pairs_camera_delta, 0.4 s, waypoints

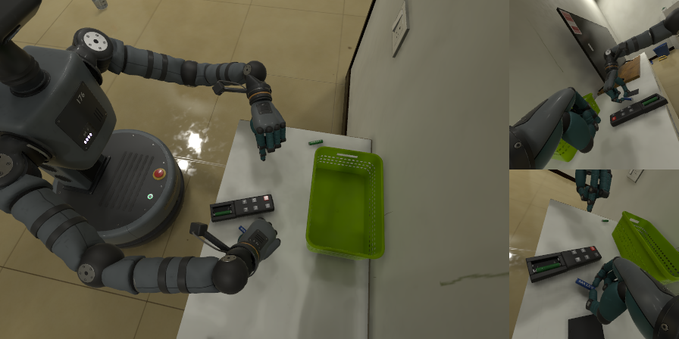R -6 171 703, -12 35 93, 66 -67 34, 0, tips 18 35 106, 19 55 108, 6 45 63, -10 42 56, -22 42 50. L 24 -34 722, 9 91 40, -21 -38 90, 0, tips 21 -44 80, 17 -47 124, 6 -44 74, -10 -40 66, -23 -39 59. Camera 714, -2 -47 -88

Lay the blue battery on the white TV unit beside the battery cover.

R: position x=+0 y=+7 z=+13 rotation rx=+0.1 ry=+0.1 rz=+0.2 thumb thumb_x=+1 thumb_y=+7 thumb_z=-4 index index_x=+2 index_y=-7 index_z=-4 middle middle_x=+0 middle_y=+0 middle_z=+0 ring ring_x=+0 ring_y=-1 ring_z=+1 little little_x=+0 little_y=+0 little_z=+0 | L: position x=+0 y=-3 z=+0 rotation rx=+0.0 ry=+0.0 rz=+0.2 thumb thumb_x=+0 thumb_y=-1 thumb_z=+1 index index_x=+0 index_y=-1 index_z=+1 middle middle_x=+0 middle_y=+0 middle_z=+1 ring ring_x=+0 ring_y=+0 ring_z=+0 little little_x=+0 little_y=+0 little_z=+0
